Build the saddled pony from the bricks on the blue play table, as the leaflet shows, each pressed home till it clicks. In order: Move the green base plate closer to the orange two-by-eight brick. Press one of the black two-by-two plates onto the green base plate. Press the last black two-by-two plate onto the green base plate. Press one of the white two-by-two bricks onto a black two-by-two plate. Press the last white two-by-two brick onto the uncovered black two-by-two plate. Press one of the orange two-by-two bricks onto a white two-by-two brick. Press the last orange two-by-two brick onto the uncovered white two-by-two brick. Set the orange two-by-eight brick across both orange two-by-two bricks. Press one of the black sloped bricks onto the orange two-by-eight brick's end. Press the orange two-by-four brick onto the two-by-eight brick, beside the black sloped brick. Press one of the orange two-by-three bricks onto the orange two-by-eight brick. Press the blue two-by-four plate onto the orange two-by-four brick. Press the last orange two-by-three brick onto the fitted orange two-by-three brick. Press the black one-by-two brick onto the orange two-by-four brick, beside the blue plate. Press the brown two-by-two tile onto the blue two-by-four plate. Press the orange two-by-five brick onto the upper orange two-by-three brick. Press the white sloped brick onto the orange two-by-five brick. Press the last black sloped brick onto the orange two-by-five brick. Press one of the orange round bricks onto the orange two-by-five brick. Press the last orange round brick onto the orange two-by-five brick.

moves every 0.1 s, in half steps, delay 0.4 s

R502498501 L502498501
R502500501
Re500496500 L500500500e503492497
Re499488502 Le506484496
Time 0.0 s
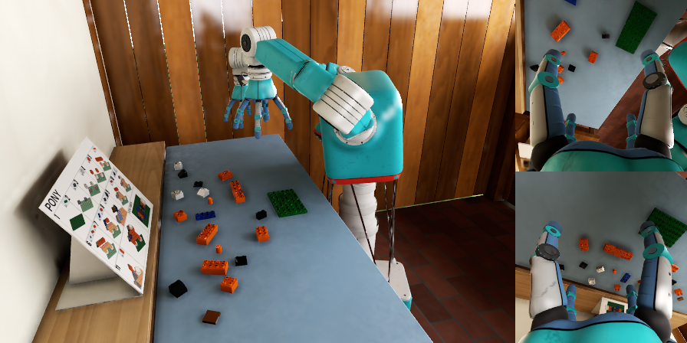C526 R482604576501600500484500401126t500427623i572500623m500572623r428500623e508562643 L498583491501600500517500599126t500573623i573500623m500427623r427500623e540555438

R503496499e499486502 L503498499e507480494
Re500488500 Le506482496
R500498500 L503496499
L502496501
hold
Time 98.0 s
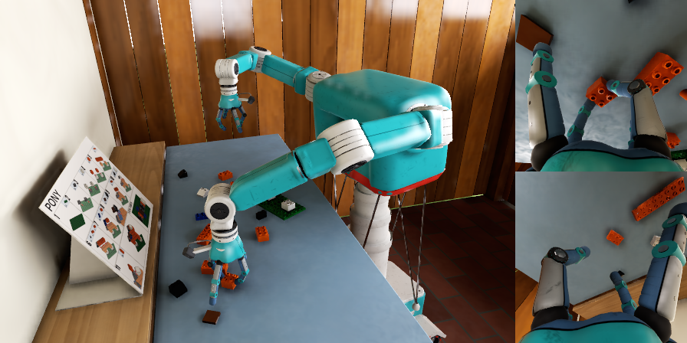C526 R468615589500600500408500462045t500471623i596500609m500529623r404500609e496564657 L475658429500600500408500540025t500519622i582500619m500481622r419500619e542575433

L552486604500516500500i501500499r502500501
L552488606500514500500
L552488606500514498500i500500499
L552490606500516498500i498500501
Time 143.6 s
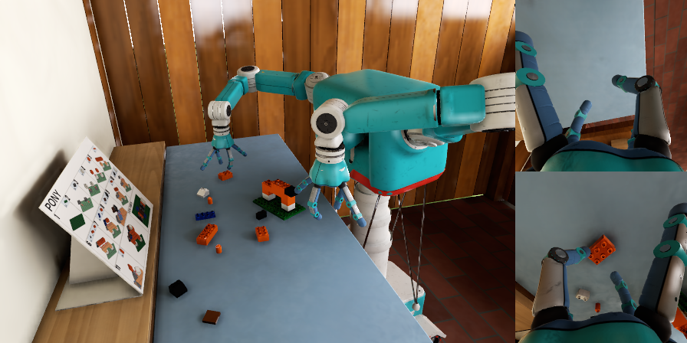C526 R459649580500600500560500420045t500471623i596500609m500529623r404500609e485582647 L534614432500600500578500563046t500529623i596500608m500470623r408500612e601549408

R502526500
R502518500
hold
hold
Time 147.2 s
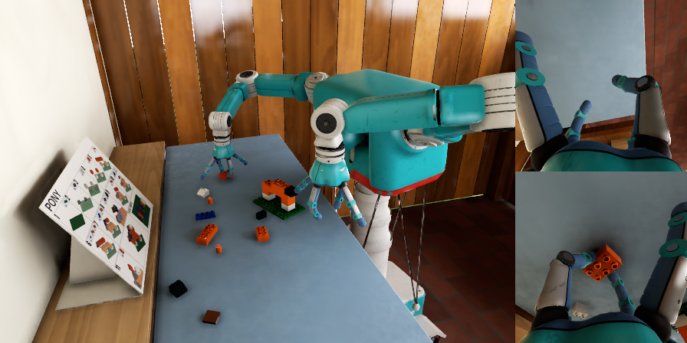C526 R459658580500600500560500420025t500482622i597500607m500520622r402500606e484587646 L534614432500600500578500563046t500529623i596500608m500470623r408500612e601549408

R569456422500436500500
R570460418500436500500
R570468416500434500500
R570476418500434500500
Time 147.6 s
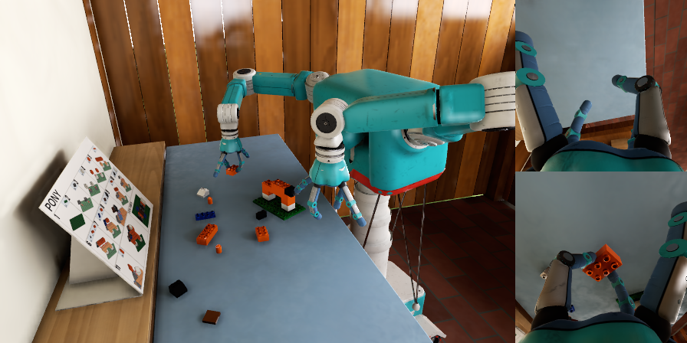C526 R470648568500600500586500450025t500482622i597500607m500520622r402500606e481583639 L534614432500600500578500563046t500529623i596500608m500470623r408500612e601549408

R565484427500434498500
R557488436500436498500
R547492447500436500500
R535496457498438500500
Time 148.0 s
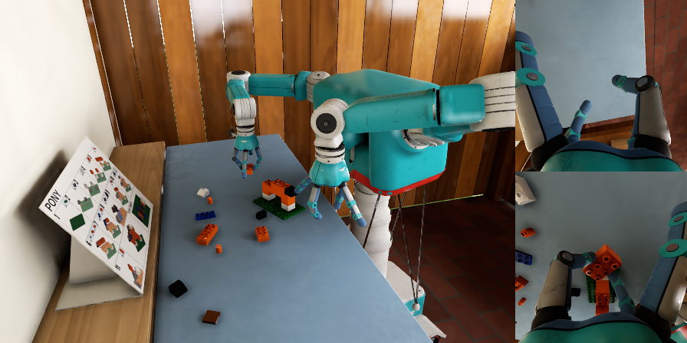C526 R485640550500600500600500498025t500482622i597500607m500520622r402500606e475582622 L534614432500600500578500563046t500529623i596500608m500470623r408500612e601549408

R523504473498460500500
R512510486500482500500
R507508495
R502504500
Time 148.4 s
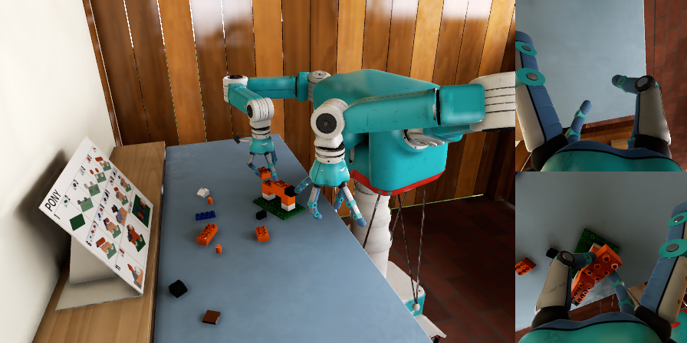C526 R497638537500600500591500541025t500482622i597500607m500520622r402500606e474582604 L534614432500600500578500563046t500529623i596500608m500470623r408500612e601549408

hold
hold
R502498500
hold
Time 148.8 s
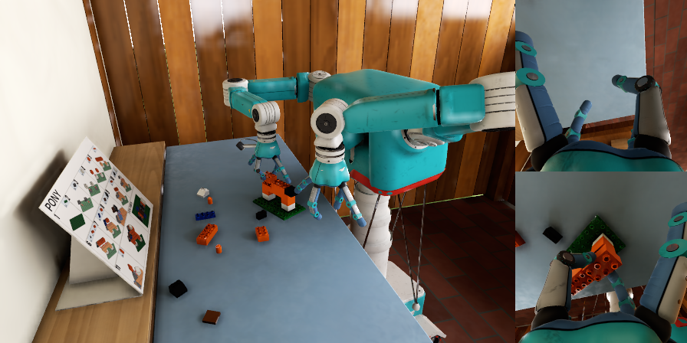C526 R501640531500600500577500563025t500482622i597500607m500520622r402500606e474584599 L534614432500600500578500563046t500529623i596500608m500470623r408500612e601549408

hold
R502498500
R504498499
R507498497
R507498497500498502500
R505500497
hold
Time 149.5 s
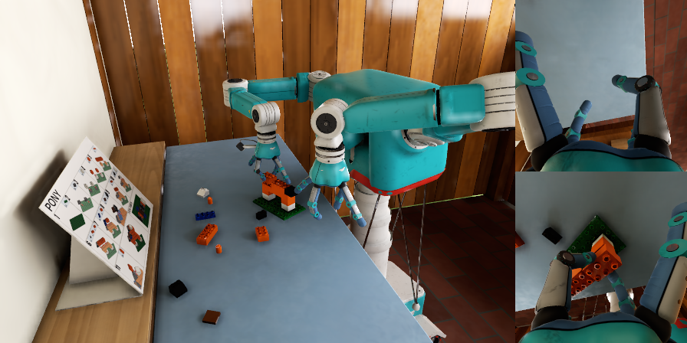C526 R501640531500600500578500563025t500482622i597500607m500520622r402500606e474584599 L534614432500600500578500563046t500529623i596500608m500470623r408500612e601549408

R502502498
R502504500
R502504500
R502506500
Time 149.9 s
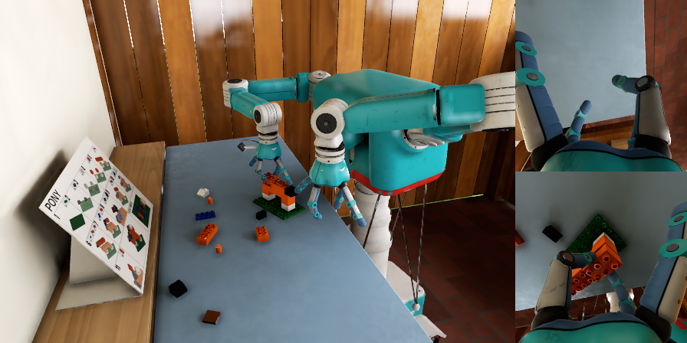C526 R502640531500600500577500564025t500482622i597500607m500520622r402500606e474584598 L534614432500600500578500563046t500529623i596500608m500470623r408500612e601549408

R502510500e500502498
R502516502e500504500
R502518502
R502518502
